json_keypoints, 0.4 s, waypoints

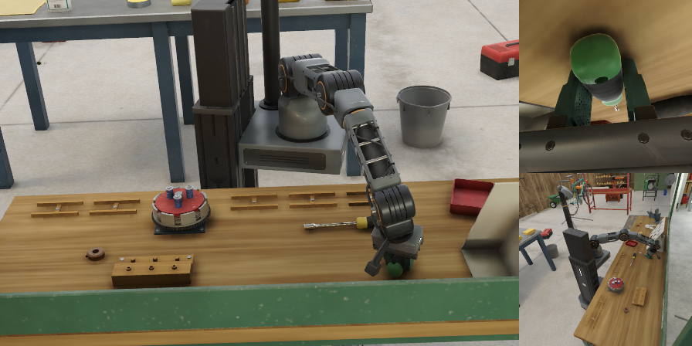R 356 -498 821, 11 33 -94, -96 28 -1, 33. Base. Camera 357 -1747 1740, -21 84 -49, 98 22 -4
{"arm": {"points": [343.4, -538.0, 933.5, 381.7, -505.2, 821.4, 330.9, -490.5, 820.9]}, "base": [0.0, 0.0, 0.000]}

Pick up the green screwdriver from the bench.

{"arm": {"points": [342.0, -537.2, 961.1, 364.5, -500.4, 848.6, 345.0, -494.7, 848.5]}}
